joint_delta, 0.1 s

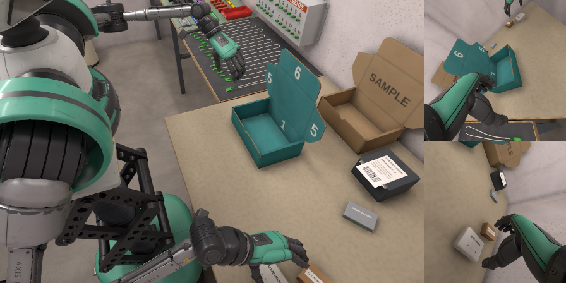R joints -36 30 26 135 17 -56 -11, 352 -428 87, 19 -47 -86, 97 20 11, 83, tips 15 -2 124, 21 96 126, 4 95 126, -12 96 122, -27 94 108. L joints 48 61 -46 105 90 -61 -42, 485 194 166, 16 -1 -99, -33 94 -6, 75, tips 15 -2 125, 21 -92 126, 4 -92 126, -13 -92 122, -27 -93 108. Torso joints 341. Base. Camera 189 -517 693, 20 62 -76, 94 -34 -4

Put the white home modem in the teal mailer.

R502489489485481513504500t500501500i500500500m500499500r500500499l499503499 L500500500499500501500501t500500500i500500500m500500500r500500500l500500500 B500500500
